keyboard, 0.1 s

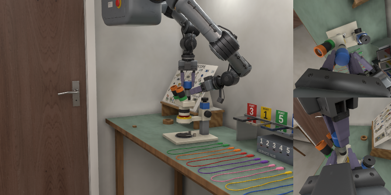R 246 267 1849, -71 38 59, 64 -1 77, 38. L 211 236 1876, 0 100 0, 99 0 -16, 42. Base. Camera 528, 0 16 99, 100 0 0

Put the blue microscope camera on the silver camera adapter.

R> a7 f4 w6 L> x10
